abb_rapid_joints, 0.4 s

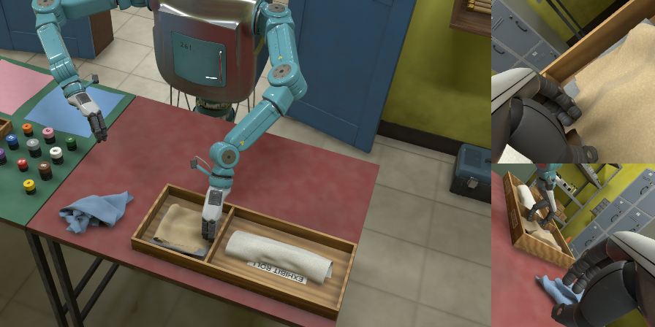R joints 90 55 -90 101 100 -21 -23, 586 -137 883, 25 34 -91, 52 74 42, 25, tips 15 27 124, 21 67 125, 4 67 125. L joints 103 30 -119 61 70 -41 62, 718 282 792, 0 0 -100, -98 -21 0, 39, tips 15 -20 124, 21 -73 125, 4 -74 125. Torso joints 210. Base. Camera 1621 640 2025, -68 -20 -70, -34 94 6
T_ROB_R: MoveAbsJ [89.8,55.0,-90.3,101.3,100.5,-20.5,-22.6], vmax, fine, tool0;
T_ROB_R: g_MoveTo 25.3;
T_ROB_R: Set_thumb [14.8,26.8,124.5];
T_ROB_R: Set_index [21.4,67.0,125.4];
T_ROB_R: Set_middle [3.9,67.2,125.3];
T_ROB_L: MoveAbsJ [103.0,29.7,-119.3,60.6,69.8,-40.8,62.1], vmax, fine, tool0;
T_ROB_L: g_MoveTo 38.7;
T_ROB_L: Set_thumb [15.2,-19.9,124.1];
T_ROB_L: Set_index [20.9,-73.4,125.0];
T_ROB_L: Set_middle [4.0,-73.7,125.2];
Set_torso [210.3];
Set_base [0.0,0.0,0.0];

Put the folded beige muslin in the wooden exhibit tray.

T_ROB_R: g_MoveTo 25.0;
T_ROB_R: Set_thumb [15.0,27.3,124.5];
T_ROB_R: Set_index [21.4,66.4,125.4];
T_ROB_R: Set_middle [4.0,66.6,125.3];
T_ROB_L: MoveAbsJ [102.6,29.5,-119.2,60.3,69.6,-40.6,62.1], vmax, fine, tool0;
T_ROB_L: g_MoveTo 38.9;
T_ROB_L: Set_thumb [15.4,-19.7,124.1];
T_ROB_L: Set_index [20.9,-73.5,125.0];
T_ROB_L: Set_middle [4.1,-73.5,125.1];
Set_base [0.0,-0.2,0.0];
